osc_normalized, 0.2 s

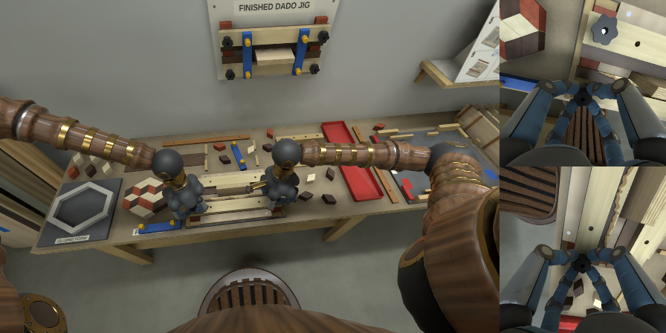R 437 -153 50, 0 0 -100, 85 -53 0, 29, tips 0 -25 178, 24 1 178, -1 24 177, -24 0 177. L 440 168 50, 0 0 -100, 86 -51 0, 29, tips 0 24 177, 24 1 177, 1 -24 178, -25 0 178. Base. Camera 108 -9 785, 55 -7 -83, -13 -99 0

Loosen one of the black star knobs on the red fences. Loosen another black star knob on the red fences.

[0.002, 0.002, 0.001, -0.003, -0.004, 0.627, 0.85, 0.000, 0.000, 0.000, 0.000, 0.000, 0.000, 0.000, 0.000, 0.000, 0.000, 0.000, 0.000, 0.000, 0.000, 0.001, -0.001, 0.007, 0.632, 0.85, 0.000, 0.000, 0.000, 0.000, 0.000, 0.000, 0.000, 0.000, 0.000, 0.000, 0.000, 0.000, 0.000, 0.000, 0.000]
